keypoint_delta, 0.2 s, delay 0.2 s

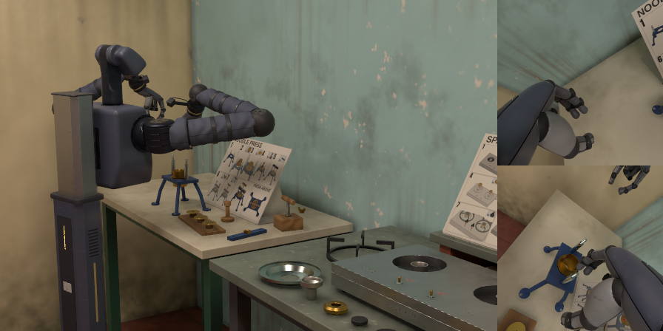R -235 446 2737, 0 100 1, -41 0 91, 69, tips 15 4 125, 24 89 125, 6 89 126, -10 40 66, -21 39 60. L -392 388 3051, 0 100 0, -79 0 -62, 31, tips 15 -24 124, 24 -70 126, 6 -70 125, -10 -40 66, -21 -39 59. Base. Camera 1482, 0 19 98, 100 1 0

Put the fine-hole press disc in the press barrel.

R524524458527499512474500487t500500500i500500500m500500500r500500500l501500499 L500500500504500503496499497t500500500i500501500r500500501l500500500 B500500500
